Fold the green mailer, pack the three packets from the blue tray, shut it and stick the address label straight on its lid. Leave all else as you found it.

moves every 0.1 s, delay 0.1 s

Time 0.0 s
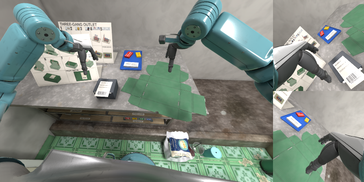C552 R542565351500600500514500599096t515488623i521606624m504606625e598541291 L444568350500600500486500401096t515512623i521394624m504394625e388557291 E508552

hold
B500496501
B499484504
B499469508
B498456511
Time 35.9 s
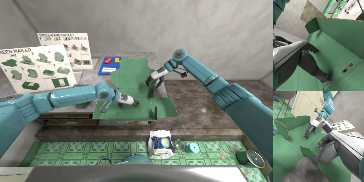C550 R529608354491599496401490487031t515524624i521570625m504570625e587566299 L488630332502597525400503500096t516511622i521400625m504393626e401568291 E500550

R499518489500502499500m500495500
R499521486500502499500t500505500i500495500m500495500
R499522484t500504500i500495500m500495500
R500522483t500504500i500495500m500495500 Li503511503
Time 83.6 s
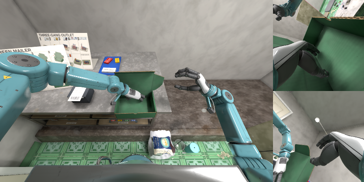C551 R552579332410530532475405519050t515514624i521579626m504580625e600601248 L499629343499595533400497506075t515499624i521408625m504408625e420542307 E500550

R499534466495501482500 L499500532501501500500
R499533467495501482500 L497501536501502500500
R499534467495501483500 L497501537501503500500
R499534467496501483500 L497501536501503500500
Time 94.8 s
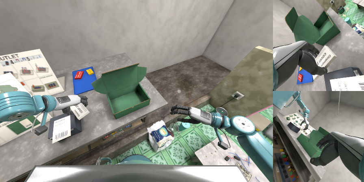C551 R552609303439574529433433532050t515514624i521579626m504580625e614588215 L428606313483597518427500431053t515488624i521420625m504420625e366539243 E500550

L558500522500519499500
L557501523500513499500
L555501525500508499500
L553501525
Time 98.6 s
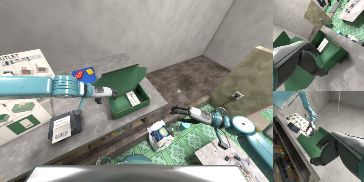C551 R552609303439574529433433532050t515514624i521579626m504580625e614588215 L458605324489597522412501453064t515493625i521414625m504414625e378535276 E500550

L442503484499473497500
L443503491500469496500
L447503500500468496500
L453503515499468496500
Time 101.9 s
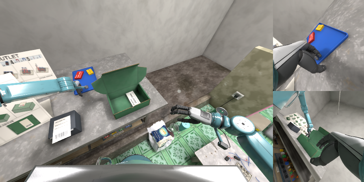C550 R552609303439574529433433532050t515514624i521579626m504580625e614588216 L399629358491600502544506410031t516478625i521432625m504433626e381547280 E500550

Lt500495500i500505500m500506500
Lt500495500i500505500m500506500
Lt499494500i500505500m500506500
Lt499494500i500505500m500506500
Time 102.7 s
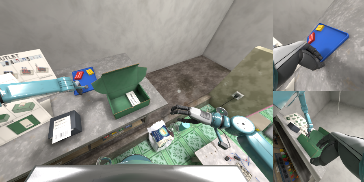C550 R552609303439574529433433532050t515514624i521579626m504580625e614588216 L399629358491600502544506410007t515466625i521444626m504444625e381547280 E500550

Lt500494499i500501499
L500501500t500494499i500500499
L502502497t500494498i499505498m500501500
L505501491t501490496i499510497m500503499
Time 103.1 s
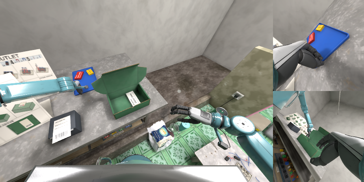C550 R552609303439574529433433532050t515514624i521579626m504580625e614588216 L399629358491600502544506410002t515461625i521445626m504443625e381547280 E500550

L509501482t502487495i499515495m501505498e495497494
L514501473
L517501467t502486495
L518501465
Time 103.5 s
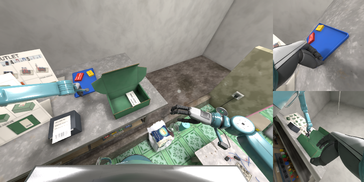C551 R552609303439574529433433532050t515514624i521579626m504580625e614588216 L403629352491600502544506410000t515459624i522447626m505445624e379547277 E500550

L518501465
L518501466
L518501466e496501493
L517501466e497501494
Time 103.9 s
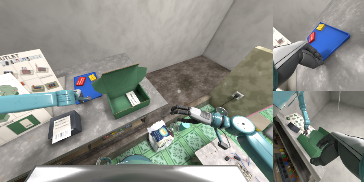C550 R552609303439574529433433532050t515514624i521579626m504580625e614588216 L410629337491600503544507410000t516459624i522447626m505445624e376548272 E500550

L516501469e498502495
L513501476e499503497
L508501484e500502499
hold
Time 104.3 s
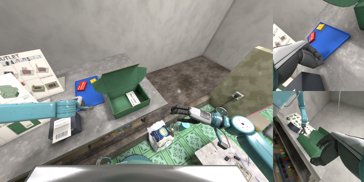C550 R552609303439574529433433532050t515514624i521579626m504580625e614588216 L417630325491600503544507410000t516459624i522447626m505445624e375549270 E500550

hold
L500501500
hold
Le499504497
Le498510493
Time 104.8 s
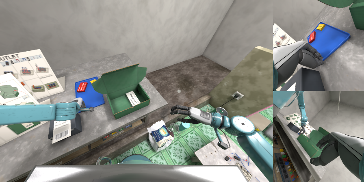C550 R552609303439574529433433532050t515514624i521579626m504580625e614588216 L417630323491600502544506410000t516459624i522447626m505445624e375549270 E500550

Le498515489
Le498517488
Le499517488
L500501500500500500500e499516488
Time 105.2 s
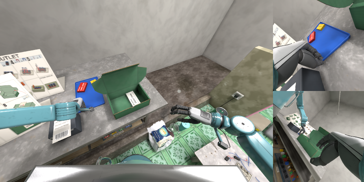C550 R552609303439574529433433532050t515514624i521579626m504580625e614588216 L418630323491600502544506410000t516459624i522447626m505445624e374554266 E500550

Le500516488
Le500516488
Le501517488
Le502517488
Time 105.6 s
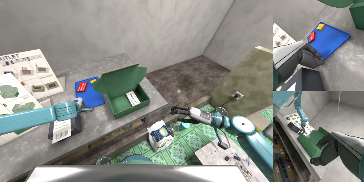C550 R552609303439574529433433532050t515514624i521579626m504580625e614588216 L418630323491600502544506410000t516459624i522447626m505445624e374561261 E500550

Le503518488
Le504519487
Le505520487
Le507521486
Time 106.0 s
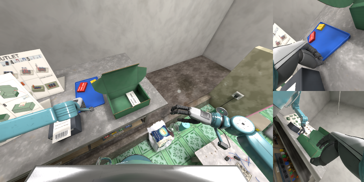C550 R552609303439574529433433532050t515514624i521579626m504580625e614588216 L418630323491600502544506410000t516459624i522447626m505445624e375568256 E500550

Le508522485
Le511524484
Le513526484
Le516527483
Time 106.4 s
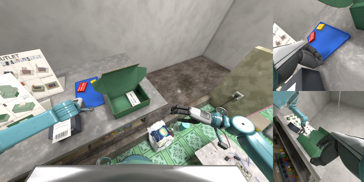C550 R552609303439574529433433532050t515514624i521579626m504580625e614588216 L417630323491600502544506410000t516460624i522447626m505445624e379577250 E500550

Le519529483
Le523529483
Le526530483
Lt501492497i499507497m500501499e524524487
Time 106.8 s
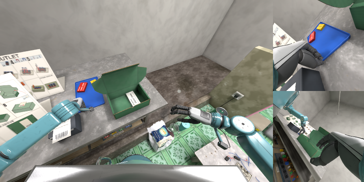C550 R552609303439574529433433532050t515514624i521579626m504580625e614588216 L417630323491600502544506410000t516459624i522447626m505445624e386588243 E500550

L500500500t500499500i500501500m500501500
Lt500501500i500499500m500499500
L500499500t500502500i500498500m500498500
L500497500t500502500i500498500m500497500
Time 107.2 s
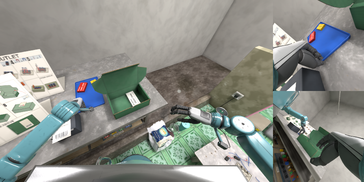C550 R552609303439574529433433532050t515514624i521579626m504580625e614588216 L417630323491600502544506410000t516461624i522446626m505445624e392595239 E500550

L500494500t500503500i500498500m500497500
L500488503t500508500i500491500m500492501
L500477508t500513500i499485500m500487501
L498472515501506501500t500517500i499484499m500482501
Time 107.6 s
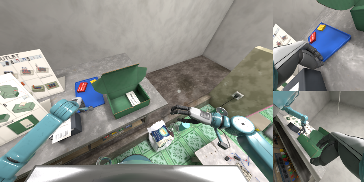C550 R552609303439574529433433532050t515514624i521579626m504580625e614588216 L417627323491600502544506410007t515464624i522443626m505441625e392594240 E500550

L494477522502517504500t500519500i499482499m500481500
L490486525502527506500t500518500i500483500m499483500
L488492525503532507500t500513500i500487500
L488495525503533508500
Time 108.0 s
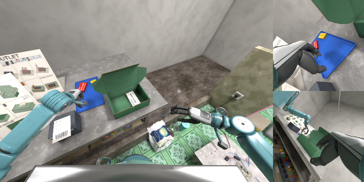C550 R552609303439574529433433532050t515514624i521579626m504580625e614588216 L415618332487599506523509403049t515485625i521422625m505419625e387588245 E500550

L488497525503534508500m500499500
L488498525503535507500
L487498525503534507500
L487498524504534507500
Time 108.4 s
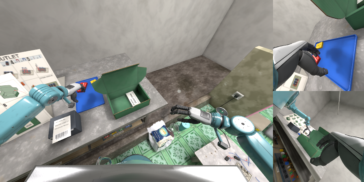C550 R552609303439574529433433532050t515514624i521579626m504580625e614588216 L410616342481597518473513405062t515492625i521415625m504414625e378576247 E500550

L487497524504534507500
L486497524503533508500
L486497525503532508500
L487497524503533507500
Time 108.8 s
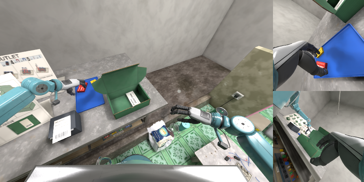C550 R552609303439574529433433532050t515514624i521579626m504580625e614588216 L404615353483593531430511429062t515492625i521415625m504415625e375568254 E500550

L487497524503534507500
L488500524503534508500
L489505523503531508500
L491508518503525506500
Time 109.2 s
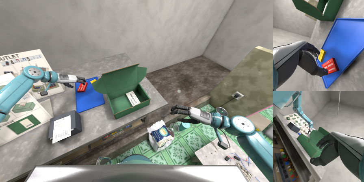C550 R552609303439574529433433532050t515514624i521579626m504580625e614588216 L399614364491591541405504470062t515492625i521415625m504415625e383569269 E500550

L495506509502513503500
hold
L498501500500500501500
hold
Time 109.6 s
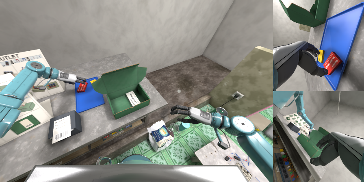C551 R552609303439574529433433532050t515514624i521579626m504580625e614588216 L397616369497589546400501493062t515492625i521415625m504415625e390568280 E500550

hold
L500515500
L500528500
L501532500
